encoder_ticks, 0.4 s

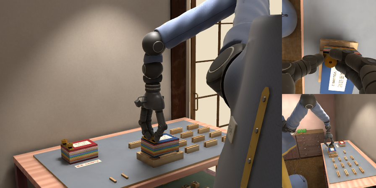R joints 42 130 -63 135 -61 11 164, 242 -685 130, 1 0 -100, 52 -86 0, 16, tips 0 -21 176, 15 9 173, -15 24 178. Torso joints 618. Base. Camera 381 585 552, -7 -98 -20, -100 8 -2
2530,3529,1334,3586,1358,2177,3915,16,0,-21,176,15,9,173,-15,24,178,618,0,0,2048

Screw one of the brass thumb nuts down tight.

2530,3532,1334,3585,1357,2178,3913,22,0,-22,176,15,18,176,-15,26,178,618,0,0,2048
